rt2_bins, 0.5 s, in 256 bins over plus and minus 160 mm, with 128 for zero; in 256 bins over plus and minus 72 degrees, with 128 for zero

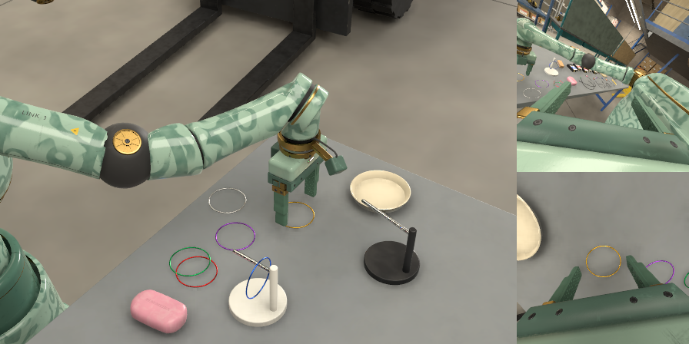R 634 -263 878, -1 -1 -100, -76 -65 1, 82. L 372 70 1172, -21 -98 -7, -91 17 38, 110. Camera 343 -1181 1746, 18 75 -64, 97 -24 -1

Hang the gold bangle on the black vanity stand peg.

0 127 128 116 128 128 128 65 128 128 128 128 128 128 0
